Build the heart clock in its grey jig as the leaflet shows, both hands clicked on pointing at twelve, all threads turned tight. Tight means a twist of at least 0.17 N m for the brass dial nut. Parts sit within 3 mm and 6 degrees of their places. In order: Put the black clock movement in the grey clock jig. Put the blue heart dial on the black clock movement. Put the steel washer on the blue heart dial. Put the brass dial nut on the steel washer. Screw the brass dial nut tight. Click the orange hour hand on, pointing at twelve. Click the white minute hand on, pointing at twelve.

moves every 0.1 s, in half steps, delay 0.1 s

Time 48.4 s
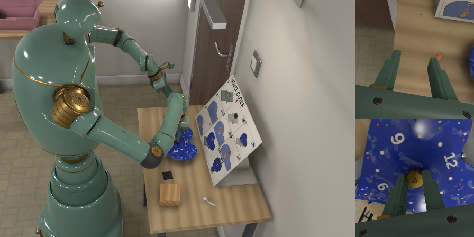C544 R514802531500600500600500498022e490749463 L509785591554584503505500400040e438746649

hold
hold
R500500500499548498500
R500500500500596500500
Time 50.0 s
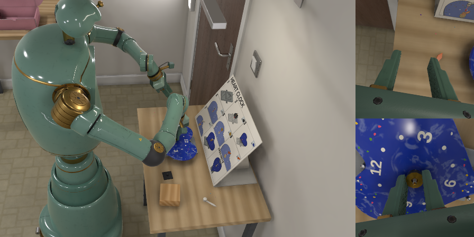C544 R514802531500600499408500462022e492744463 L509785591554584503505500400040e438746649

R500502500500610500500
R500502500500610500500e502500499
R500502500500610500500
R500502500500612500500
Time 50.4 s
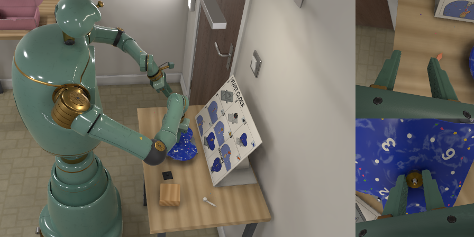C544 R514802531500600499410500544022e493743463 L509785591554584503505500400040e438746649

R500502500500612500500
R500502500499610498500
R499502498499612498500e500498500
R499502498502612499500
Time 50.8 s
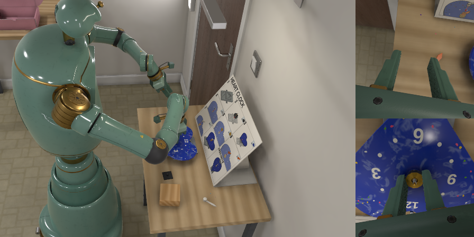C544 R514802531500600499475501597022e494741463 L509785591554584503506500400040e438746649

R499502498502612499500
R499502498500612500500
R499502498500612500500
R499502498500604500500
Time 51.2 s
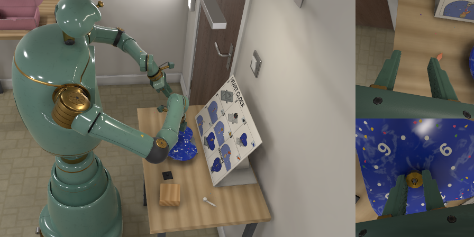C544 R514802531500600499558500582022e495739462 L509785591554584503505500400040e438746649

R500502500500562500500
R500502500500520500500
hold
hold
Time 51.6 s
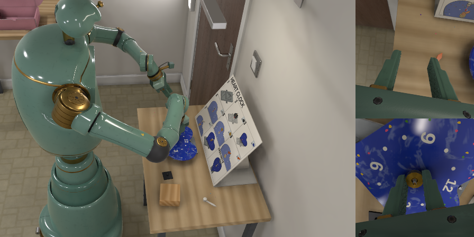C544 R514802531500600499578500562022e495739462 L509785591554584503505500400040e438746649

R500502500500500500511
hold
hold
hold
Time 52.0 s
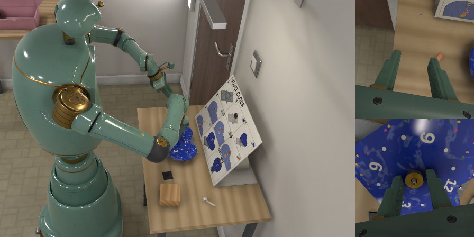C544 R514803531500600499579500562033e495739462 L509785591554584503505500400040e438746649

R497498499500490500500
R497498499500452500500
R500498500500412500500
R500498500500394500500
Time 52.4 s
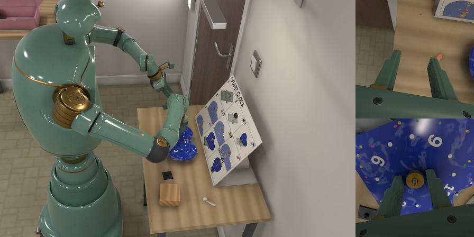C544 R514803531500600499551501586033e495739462 L509785591554584503505500400040e438746649

R498500501500392500500e494514501
R498500501500390500500
R500500500500390500500
R500498500500392500500
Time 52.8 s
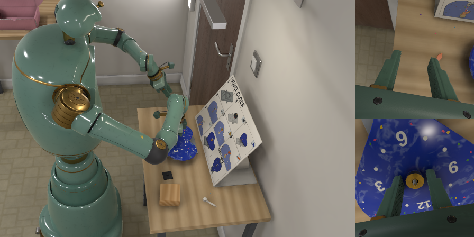C544 R514802531500600499470501595033e494742462 L509785591554584503505500400040e438746649

R498500501500390500500
R498500501500390500500
R500498500500390500500
R500498500500390500500
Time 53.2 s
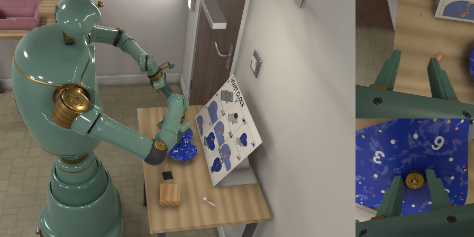C544 R514802531500600500408500540033e493743462 L509785591554584503505500400040e438746649

R498500501499392498500
R497500499499390498500e492512503
R497498499500392500500
R499498498500390500500
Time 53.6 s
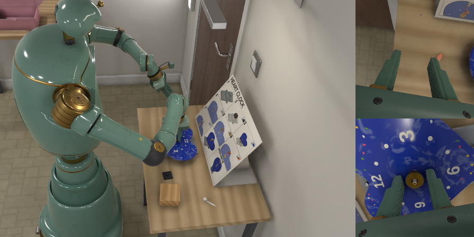C544 R514802531500600499409500459033e492745463 L509785591554584503505500400040e438746649

R500500500500390500500
R500500500500390500500
R499500498500392500500
R499498498500390500500
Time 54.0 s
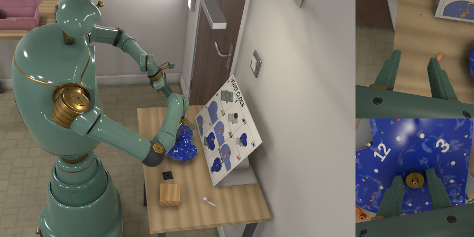C544 R514802531500600500470500405033e491746463 L509785591554584503505500400040e438746649

R499498498499390498500e494512501
R500498500499390498500
R500500500500390500500
R499500498500392500500
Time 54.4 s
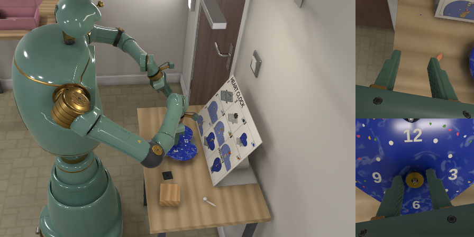C544 R514802531501600499553499415033e490748463 L509785591554584503505500400040e438746649

R499498498500392500500
R500498500500392500500
R500500500500398500500
R500500500500438500500
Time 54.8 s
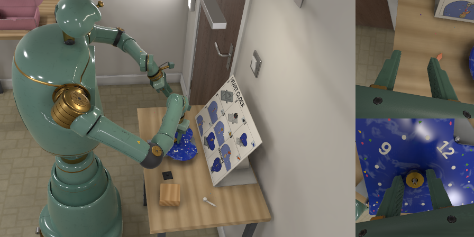C544 R514802531501600500598499480033e490749463 L509785591554584503505500400040e438746649

R500500500500478500500
hold
hold
R497498499500502500484
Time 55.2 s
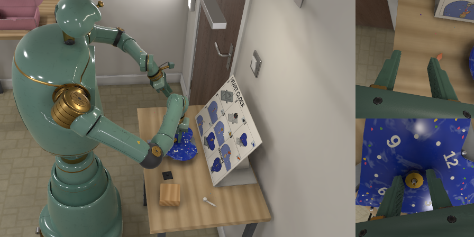C544 R514802531501600500599499489033e490749463 L509785591554584503505500400040e438746649

hold
hold
hold
R500498500500508500494
R500498500500546500500
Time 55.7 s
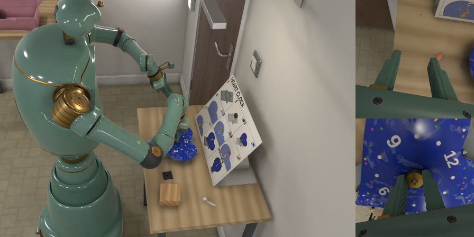C544 R514802531500600500599499488022e490749463 L509785591554584503505500400040e438746649

R500500500500588500500e500500500
R499500498500606500500
R499500498500610500500
R500500500500610500500
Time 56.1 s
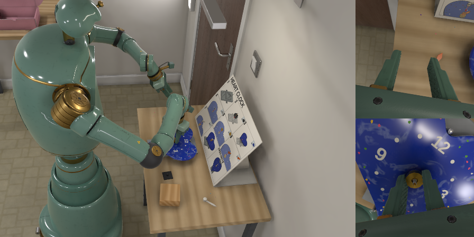C544 R514802531500600500571499429022e490748463 L509785591554584503505500400040e438746649

R500500500500608500500
R500500500500610500500e502498499
R500500500500610500500
R500500500500610500500
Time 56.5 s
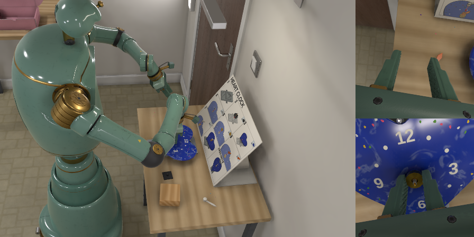C544 R514802531500600499494499400022e491747463 L509785591554584503505500400040e438746649

R500500500502610499500
R500500500499608498500
R500500500500610500500e501498502
R500500500502610499500
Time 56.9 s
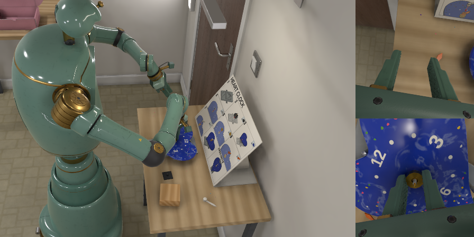C544 R514802531501600499421500438022e492745463 L509785591554584503505500400040e438746649

R500500500500608500500
R500500500500610500500
R500500500500610500500
R500500500500610500500
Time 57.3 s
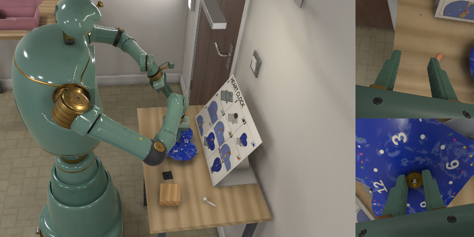C544 R514802531500600499402501518022e493743463 L509785591554584503505500400040e438746649

R500500500502610499500e502498499
R502500499502610499500
R502500499500610500500
R502500499500608500500
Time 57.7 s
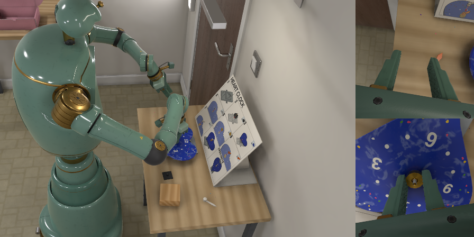C544 R514802531500600499449501586022e494742462 L509785591554584503505500400040e438746649

R500500500499608498500
R500500500499610498500e502496499
R502500499500610500500
R501500497502608499500
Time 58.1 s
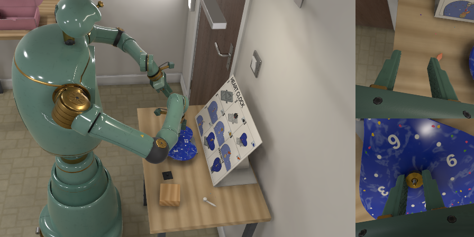C544 R514802531500600499530501595022e495740462 L509785591554584503505500400040e438746649

R499500498501602497500
R500500500500562500500
R500500500500522500500
hold
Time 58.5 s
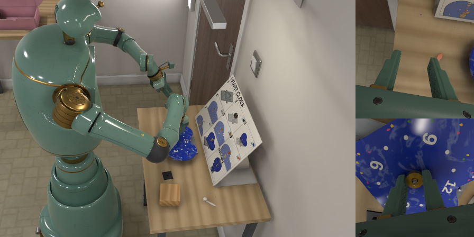C544 R514803531500600499578500562022e495739462 L509785591554584503505500400040e438746649

hold
hold
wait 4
R502502499500498500511
hold
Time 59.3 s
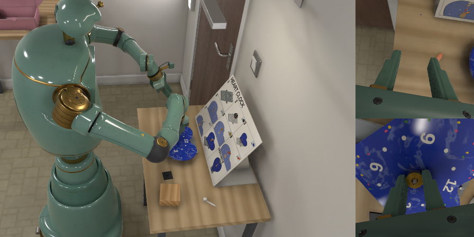C544 R514803531500600499579500562033e495739462 L509785591554584503505500400040e438746649

R500500500500500500500
hold
R497498499500476500500
R498498501500430500500
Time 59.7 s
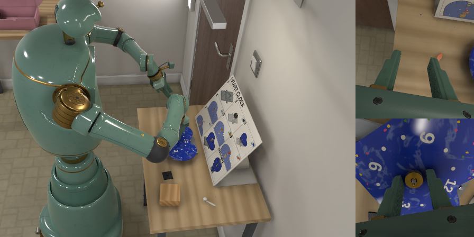C544 R514803531500600499574500568033e495739462 L509785591554584503505500400040e438746649

R500500500500400500500
R500500500500392500500
R498500501500390500500e494514501
R498500501500390500500
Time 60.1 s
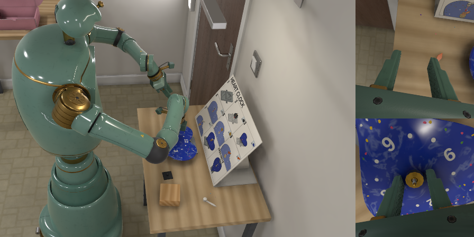C544 R514803531500600499502501600033e494741462 L509785591554584503505500400040e438746649

R500498500500392500500
R500498500500392500500
R498500501500390500500
R498500501499390498500
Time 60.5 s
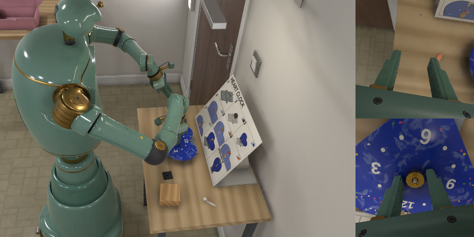C544 R514803531500600500427500568033e493743462 L509785591554584503505500400040e438746649

R498498501499390498500
R498498501498390501500
R499500498498390501500
R499500498500390500500e491514501
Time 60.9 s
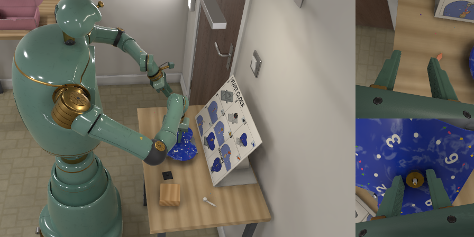C544 R514803531500600499401500489033e493744463 L509785591554584503505500400040e438746649

R497500499500392500500
R497500499500390500500
R500500500500390500500
R500500500500392500500
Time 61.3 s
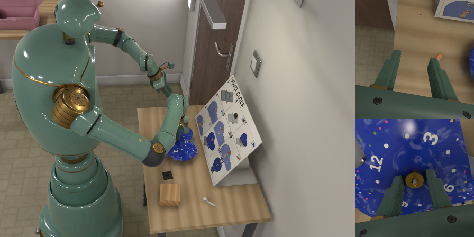C544 R514803531500600499442500419033e492746463 L509785591554584503505500400040e438746649

R499498498500392500500
R499498498500390500500
R499500498500390500500
R500500500500392500500
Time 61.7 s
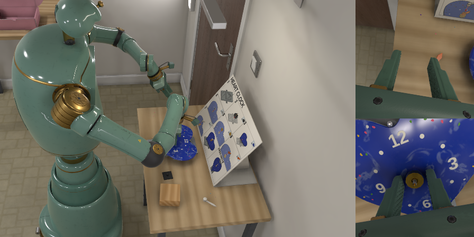C544 R514803531500600499522499402033e491747463 L509785591554584503505500400040e438746649

R500498500502390499500
R499498498500390500500
R499500498500392500500e494512501
R500500500500392500500
